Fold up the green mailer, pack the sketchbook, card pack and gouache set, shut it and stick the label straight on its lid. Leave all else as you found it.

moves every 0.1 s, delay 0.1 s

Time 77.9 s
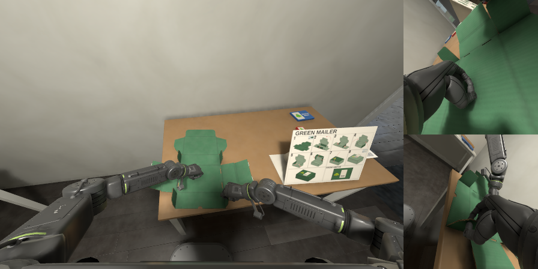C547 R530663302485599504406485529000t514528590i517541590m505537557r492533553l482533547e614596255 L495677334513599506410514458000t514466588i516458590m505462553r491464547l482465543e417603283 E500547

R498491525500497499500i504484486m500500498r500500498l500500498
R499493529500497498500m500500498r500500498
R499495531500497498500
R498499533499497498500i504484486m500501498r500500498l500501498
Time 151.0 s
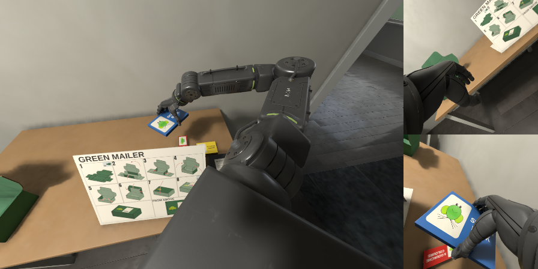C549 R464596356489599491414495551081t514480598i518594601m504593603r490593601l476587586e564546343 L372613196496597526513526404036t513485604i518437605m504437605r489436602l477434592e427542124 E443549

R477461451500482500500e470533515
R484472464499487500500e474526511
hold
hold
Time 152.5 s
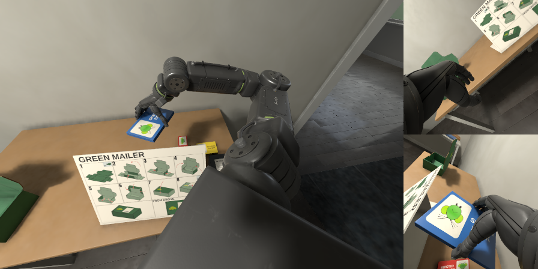C549 R456583338491599488405495530081t514480598i518594601m504593603r490593601l476587586e555557347 L372613196497597526513526404036t513485604i518437605m504437605r489436602l477434592e427542124 E443549

R501486499e499487500 L501486500e501490499
R501479500e499479500 L501478500e500481500
R502477500e499477500 L501477499e499478500
R502481500e499482500 L501482499e500481500
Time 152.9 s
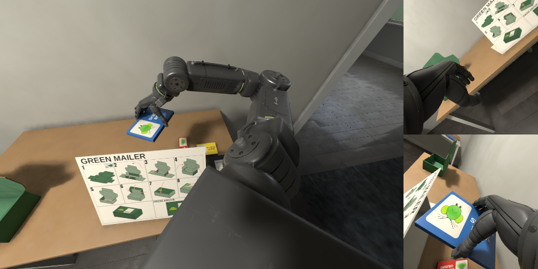C549 R456583338491599488405495530081t514480598i518594601m504593603r490593601l476587586e555557347 L372613196496597526513526404036t513485604i518437605m504437605r489436602l477434592e427543124 E443549

Re499490500 Le500491500
hold
hold
hold
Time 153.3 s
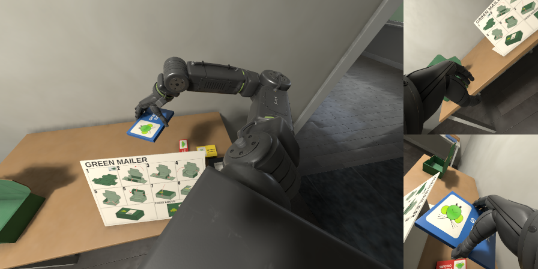C549 R456583338491599488405495530081t514480598i518594601m504593603r490593601l476587586e555556347 L372613196497597526513526404036t513485604i518437605m504437605r489436602l477434592e427543124 E443549

R501499499
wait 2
B500502499
B500505496
B501510492
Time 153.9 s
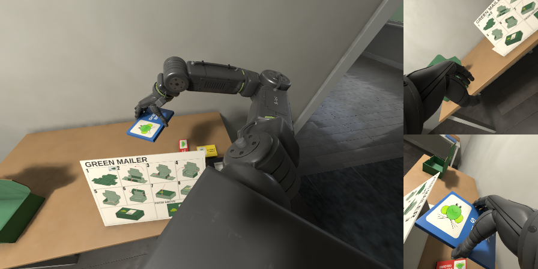C549 R456583338491599488405495530081t514480598i518594601m504593603r490593601l476587586e555556347 L372613196496597526513526404036t513485604i518437605m504437605r489436602l477434592e427543124 E443549

B501515489
B501519486
B502524482
B502528478
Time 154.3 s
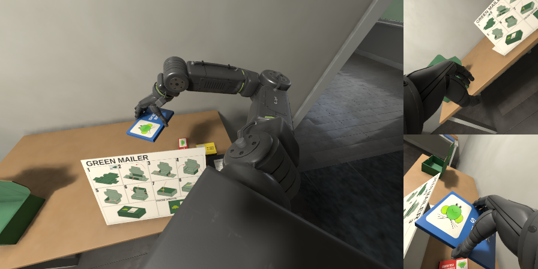C549 R456583338491599488405495530081t514480598i518594601m504593603r490593601l476587586e555556347 L372613196496597526513526404036t513485604i518437605m504437605r489436602l477434592e427543124 E443549

B502532475
B503536473
B504541470
B504544466
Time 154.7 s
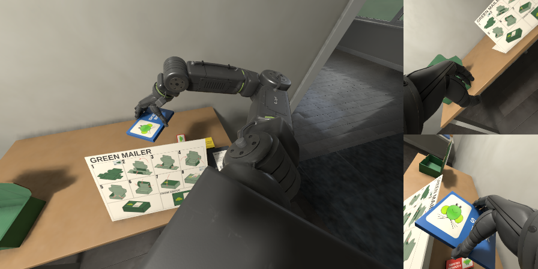C549 R456583338491599488405495530081t514480598i518594601m504593603r490593601l476587586e555556347 L372613196496597526513526404036t513485604i518437605m504437605r489436602l477434592e427543124 E443549

B504547463
B505551461
B505554459
B505557457
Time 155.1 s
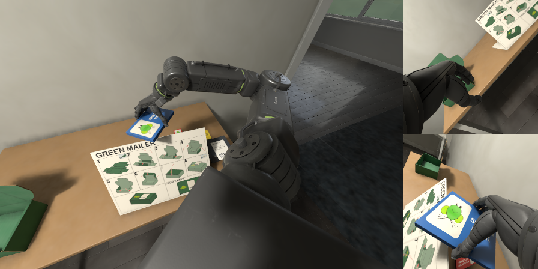C549 R456583338491599488405495530081t514480598i518594601m504593603r490593601l476587586e555556347 L372613196496597526513526404036t513485604i518437605m504437605r489436602l477434592e427543124 E443549

B506560455
B506562453
B506564451
B507566449
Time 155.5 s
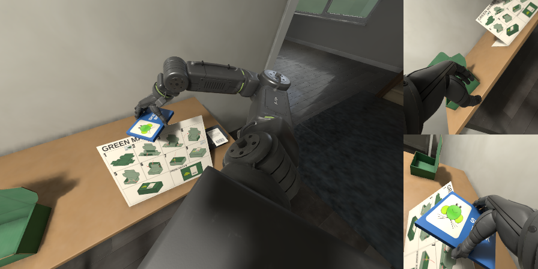C549 R456583338491599488405495530081t514480598i518594601m504593603r490593601l476587586e555557348 L372613196496597526513526404036t513485604i518437605m504437605r489436602l477434592e427543124 E443549

Ri500489503r500494502 B507568448
B507569448
B507570447
B508571446
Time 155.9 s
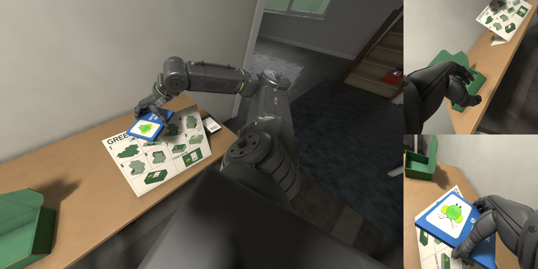C549 R456583338491599488405495530081t514480598i518594601m504593603r490593601l476587586e555557348 L372613196497597526513526404036t513485604i518437605m504437605r489436602l477434592e427543124 E443549

B508572445
B508572445
B507571445
R501499500 B507571446
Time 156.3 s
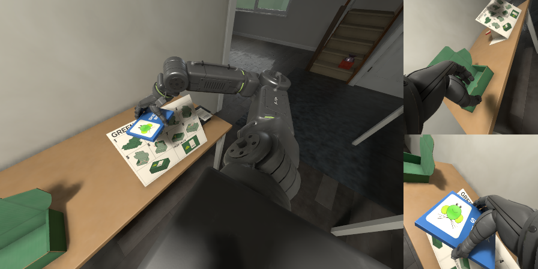C549 R456583338491599488405495530081t514480598i518594601m504593603r490593601l476587586e555557348 L372613196497597526513526404036t513485604i518437605m504437605r489436602l477434592e427543124 E443549

B507570447
B508569447
B507568448
B507567450
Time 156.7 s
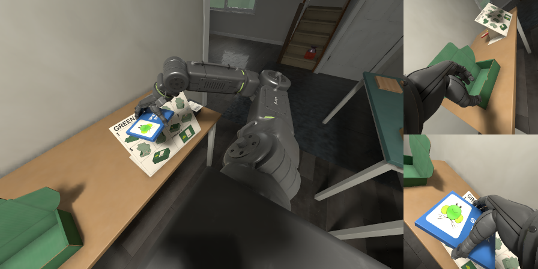C549 R456583339491599488405495530081t514480598i518594601m504593603r490593601l476587586e555557348 L372613196497597526513526404036t513485604i518437605m504437605r489436602l477434592e427543125 E443549

B507564451
B506562452
B505560454
B505557457
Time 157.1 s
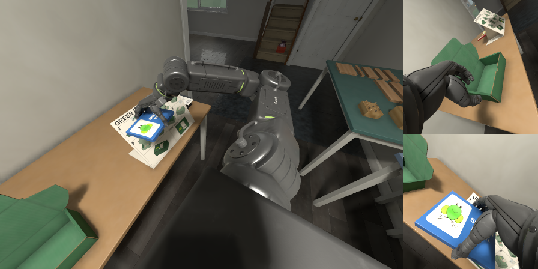C549 R456583339491599488405495530081t514480598i518594601m504593603r490593601l476587586e555556348 L372613196497597526513526404036t513485604i518437605m504437605r489436602l477434592e427543125 E443549

B505554459
B505551461
B505548464
B504544467
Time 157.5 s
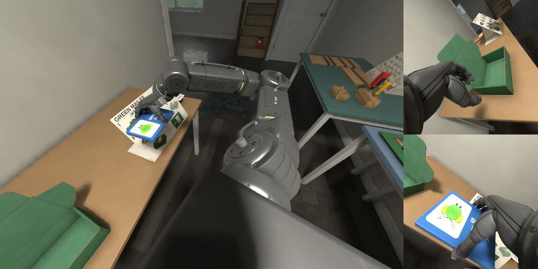C549 R456583339491599488405495530081t514480598i518594601m504593603r490593601l476587586e555557348 L372613196497597526513526404036t513485604i518437605m504437605r489436602l477434592e427543125 E443549

B503540469
B503537472
B503533475
B502528478
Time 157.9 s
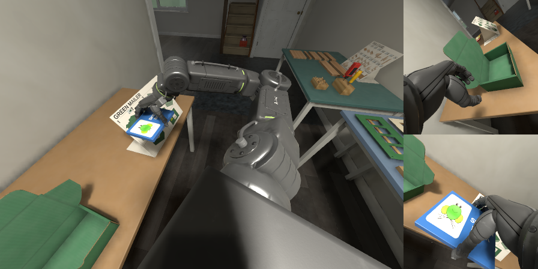C549 R456583338491599488405495530081t514480598i518594601m504593603r490593601l476587586e556556348 L372613196497597526513526404036t513485604i518437605m504437605r489436602l477434592e427543124 E443549

B502523482
B501519486
B501515489
B501511492
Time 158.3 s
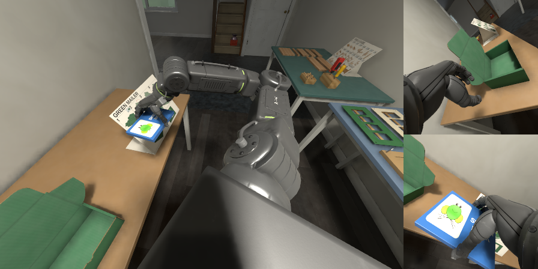C549 R456583339491599488405495530081t514480598i518594601m504593603r490593601l476587586e556556348 L372613196497597526513526404036t513485604i518437605m504437605r489436602l477434592e427543125 E443549

B501506495
hold
hold
hold
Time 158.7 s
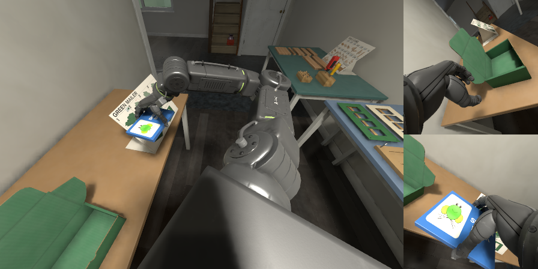C549 R456583339491599488405495530081t514480598i518594601m504593603r490593601l476587586e556556348 L372613196497597526513526404036t513485604i518437605m504437605r489436602l477434592e427543125 E443549

hold
hold
hold
hold
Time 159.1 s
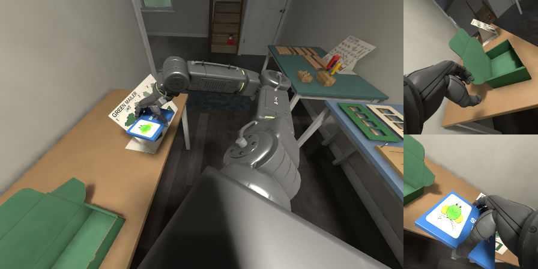C549 R456583338491599488405495530081t514480598i518594601m504593603r490593601l476587586e555556347 L372613196497597526513526404036t513485604i518437605m504437605r489436602l477434592e427542124 E443549

hold
E501500
E514500
E541500
E575500
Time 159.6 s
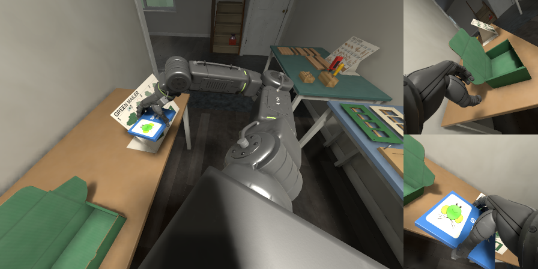C549 R459583340490599488406495533081t514480598i518594601m504593603r490593601l476587586e559556346 L371613200497597526510526404036t513485604i518437605m504437605r489436602l477434592e424543126 E444549

E607500
E629500
E639500
E634500
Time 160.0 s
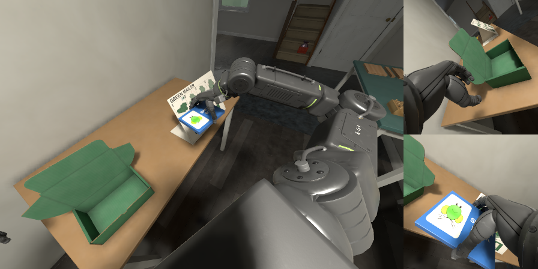C549 R511583347486599494429495570081t514480598i518594601m504593603r490593601l476587586e603556310 L371613259509597524468526409036t513485604i518437605m504437605r489436602l477434592e387543170 E470549

E616500
E585500
hold
hold
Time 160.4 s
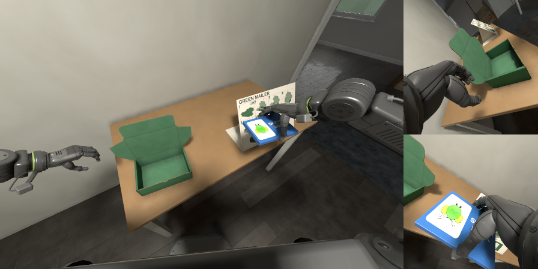C549 R563583330485599501469495595081t514480598i518594601m504593603r490593601l476587586e629556254 L399613315519597518429526434036t513485604i518437605m504437605r489436602l477434592e372543229 E497549

hold
hold
hold
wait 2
R480509499
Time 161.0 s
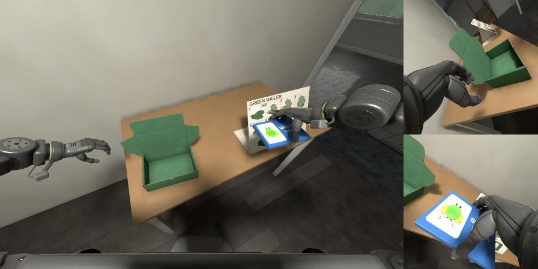C549 R568583327485599501473495596081t514480598i518594601m504593603r490593601l476587586e630556248 L403613320520597517427526437036t513485604i518437605m504437605r489436602l477434592e372543235 E500549

R460519499
R445526500
R441528500500499500500e476538547
R439528500e475526547
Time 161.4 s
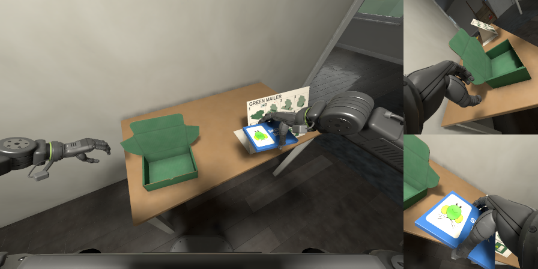C549 R558588327485599501474495596081t514480598i518594601m504593603r490593601l476587586e626565257 L403613320520597517426526437036t513485604i518437605m504437605r489436602l477434592e372543235 E500549

R440528499e473516547
R440528498501499500500e471510547
R440528499e466506548
R440528499e464502547
